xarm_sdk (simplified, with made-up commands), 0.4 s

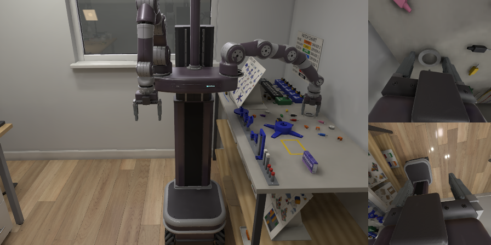R 343 -229 192, 0 0 -100, 0 -100 0, 94. L -96 722 15, -13 5 -99, -34 -94 0, 72. Base. Camera 1550 -84 725, -91 1 -42, 2 100 -1
right.set_servo_cartesian([342.7, -228.7, 191.7, 180.0, 0.1, 0.0])
right.set_gripper_position(850)
left.set_servo_cartesian([-95.7, 721.9, 14.8, -179.8, 7.9, -19.7])
left.set_gripper_position(653)
base.move(0.0, 0.0, 0.0)

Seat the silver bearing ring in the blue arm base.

right.set_servo_cartesian([342.6, -228.4, 191.8, 180.0, 0.1, 0.0])
left.set_servo_cartesian([-95.7, 722.6, 14.8, -179.9, 7.8, -19.8])
left.set_gripper_position(147)
